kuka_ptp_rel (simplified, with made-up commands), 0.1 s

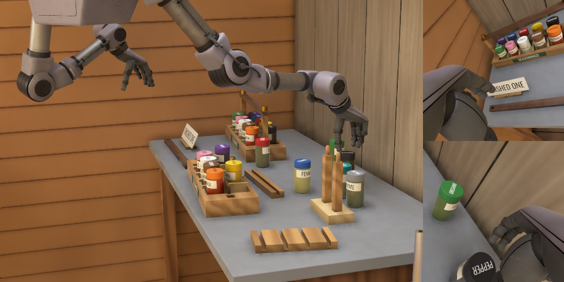R joints 31 13 51 14 -46 -5, 632 -407 119, 0 0 -100, 100 -8 0, 61, tips 15 8 124, 24 85 125, 5 85 126, -11 40 66, -27 38 60. L joints -13 12 135 8 -85 8, 385 300 266, 0 0 -100, -100 0 0, 96, tips 15 12 123, 26 -105 124, 5 -106 125, -16 -106 122, -40 -102 103. Torso joints 654. Base. Camera -903 -1430 588, 67 71 -24, 72 -69 -3

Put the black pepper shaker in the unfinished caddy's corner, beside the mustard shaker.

R: PTP_REL {A1 0.81, A2 -0.09, A3 -2.64, A4 0.86, A5 1.75, A6 -1.60}
R: GRIP(51.6)
R: SET_thumb({thumb_x 0.4, thumb_y 0.9, thumb_z 0.0})
R: SET_index({index_x -0.1, index_y -1.2, index_z 0.0})
R: SET_middle({middle_x 0.0, middle_y -1.2, middle_z 0.0})
L: PTP_REL {A1 0.06, A2 -0.04, A3 -0.03, A4 -0.02, A5 -0.02, A6 -0.03}
